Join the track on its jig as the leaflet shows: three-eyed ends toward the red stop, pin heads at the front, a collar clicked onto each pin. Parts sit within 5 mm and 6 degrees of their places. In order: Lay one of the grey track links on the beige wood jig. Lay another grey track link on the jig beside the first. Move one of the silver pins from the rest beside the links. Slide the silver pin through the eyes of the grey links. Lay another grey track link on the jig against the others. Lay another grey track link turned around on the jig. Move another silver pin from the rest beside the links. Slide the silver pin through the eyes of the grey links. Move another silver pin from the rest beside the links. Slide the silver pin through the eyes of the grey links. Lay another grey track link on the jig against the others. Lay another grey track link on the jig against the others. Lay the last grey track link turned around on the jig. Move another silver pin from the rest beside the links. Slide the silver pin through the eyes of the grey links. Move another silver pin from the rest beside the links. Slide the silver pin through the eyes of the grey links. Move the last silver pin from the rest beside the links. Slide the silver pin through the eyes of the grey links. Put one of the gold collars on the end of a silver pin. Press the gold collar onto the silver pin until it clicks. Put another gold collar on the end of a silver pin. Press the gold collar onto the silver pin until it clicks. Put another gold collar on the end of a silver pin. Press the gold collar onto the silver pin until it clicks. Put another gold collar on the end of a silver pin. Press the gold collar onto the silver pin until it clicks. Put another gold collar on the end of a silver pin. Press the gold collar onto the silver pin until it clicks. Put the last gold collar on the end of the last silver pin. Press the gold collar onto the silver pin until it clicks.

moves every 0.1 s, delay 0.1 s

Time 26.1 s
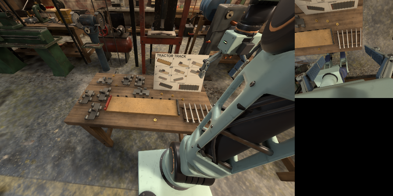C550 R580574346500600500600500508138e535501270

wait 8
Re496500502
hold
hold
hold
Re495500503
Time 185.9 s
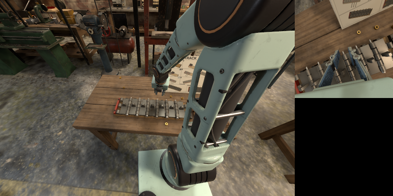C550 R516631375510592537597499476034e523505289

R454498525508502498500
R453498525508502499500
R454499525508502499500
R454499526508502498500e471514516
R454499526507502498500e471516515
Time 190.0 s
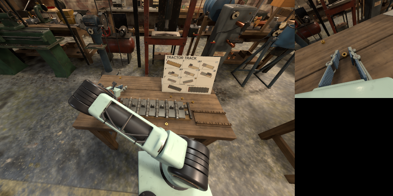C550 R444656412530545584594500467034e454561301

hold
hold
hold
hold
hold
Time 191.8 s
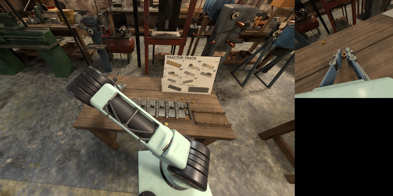C550 R446649409525559577595500469016e463546302

R509495488483497505500
R509496489482497505500
R510497489482497505500
R510497489483497505500
R509497489483497505500
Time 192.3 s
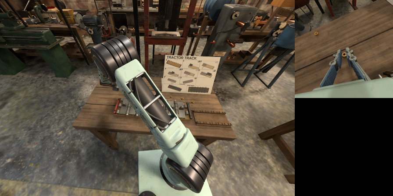C550 R452647403514582556597500476016e483532312

R509497489482497504500
R510497489482497504500
R509496489482497504500
R509496488482497503500
R509497489482497503500
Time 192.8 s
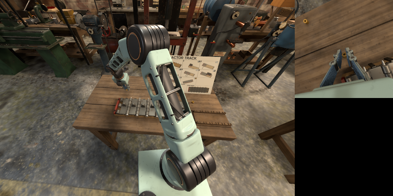C550 R457644397505596527598500482016e502530322

R510498489482497503500
R510498489482497503500
R510498488482497503500
R510498488482497503500
R510498488482497502500
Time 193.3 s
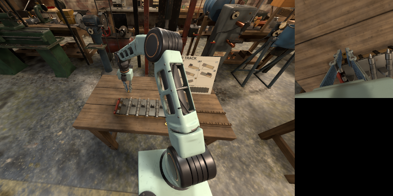C550 R462643390499600494599500488016e512536332

R509499489483497502500
R508501490484497502500
R507503492487498501500
R505505494491499500500
R503504497
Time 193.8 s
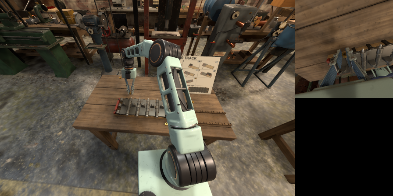C550 R466643385497595468600500492016e514547339

R501502499499500500500
R500500500
hold
R500500499499500500500
R500500495496500500500
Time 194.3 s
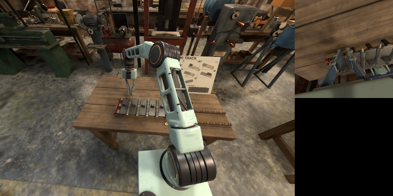C550 R466644385497594467600500492016e514548340

R500501490492500500500
R501503489492500500500
R501506492494500501500
R501509496496500501500
R500511499
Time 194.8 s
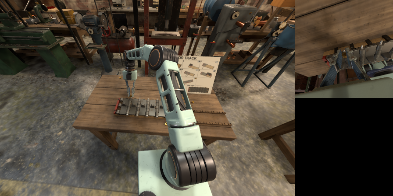C550 R467646381496590456600500492016e514553342

hold
R500502500
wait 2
R500504500
R500506500e502504502
R500507500e502504502
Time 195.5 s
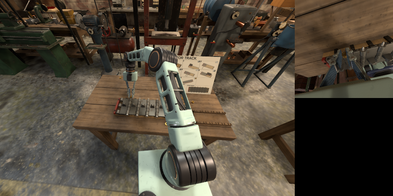C550 R467648381496590456600501492016e514555343

Re501501501
hold
hold
R500502503505500499500
R500498507509500499500
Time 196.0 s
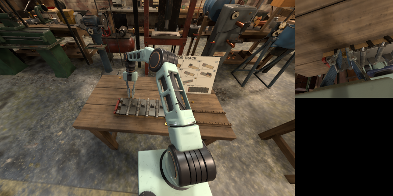C550 R466648381496590456600501492016e514554343

R501499512512500499500
R502501513513500499500
R500504507511500499500
R499506500507500499500
hold
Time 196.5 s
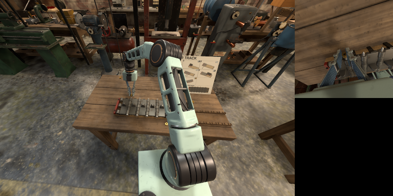C550 R467649385498597475600500492016e515544338

R501501500501500500500
hold
R500500499
hold
R500500498
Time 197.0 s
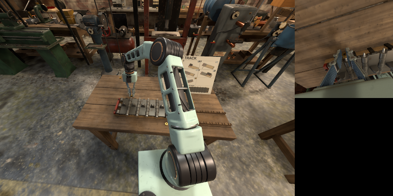C550 R467649385498597477600500492016e515544337

R500500497
R500499497
R500499497
R500500497
R499501497
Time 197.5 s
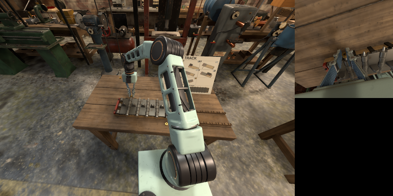C550 R467649383498597477600500492016e516542337

R499502497
R500502497
R500502498499500500500
R500502498497500500500
R500503498492500501500
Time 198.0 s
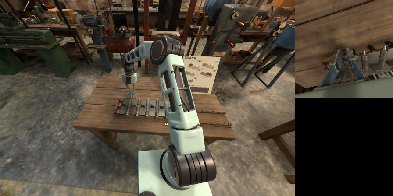C550 R467650382498597475600500492016e515543337

R500504497487500501500
R500504497486500501500
R499503497489500501500
R499501496
R499501497500500500500
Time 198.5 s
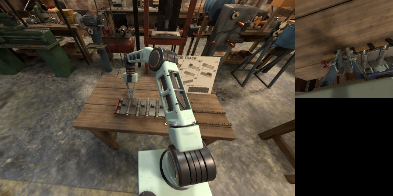C550 R467651381497590456600500492016e514555343

R500500498508500499500
R500499499514500499500
R500499500514500499500
R500500501511500499500
R500500502510500499500
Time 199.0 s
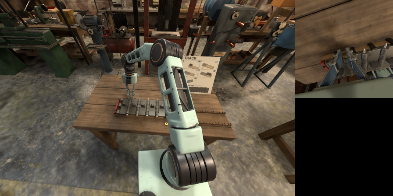C550 R467650380498596473600500492016e515541336

R500500502509500499500e503485490
R500500502506500499500
R500500502502500500500
hold
hold
